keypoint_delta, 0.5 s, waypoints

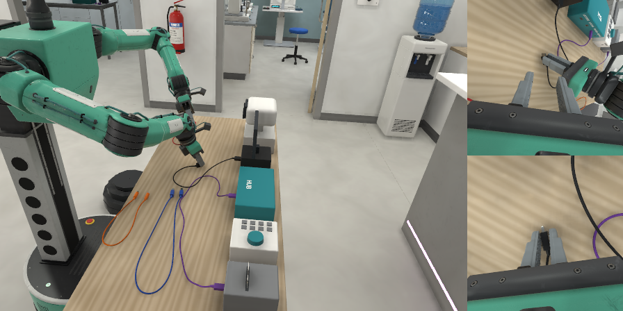R -109 729 1146, 34 92 20, 50 1 -87, 14. L -151 625 1274, 35 65 -68, -6 -71 -70, 36. Base. Camera 1573, 2 52 86, 100 -4 0

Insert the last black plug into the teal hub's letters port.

R565500538382517433381517433 L500500501 B500500500
